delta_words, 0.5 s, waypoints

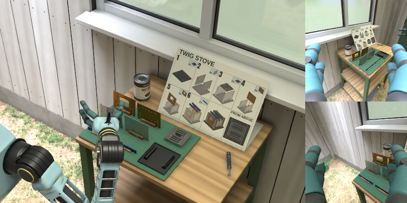R -151 1077 1207, -21 7 98, 96 19 19, 112, tips 19 -66 131, 19 66 131, -19 66 131, -19 -66 131. L -601 1004 1456, 97 7 21, 21 -1 -98, 112, tips 19 66 131, 19 -66 131, -19 -66 131, -19 66 131. Base. Camera 1415, 1 65 76, 100 -2 0

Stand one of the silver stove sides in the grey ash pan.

R right 2 near 1 tipaway 0 L right 2 up 1 near 1 B502417479
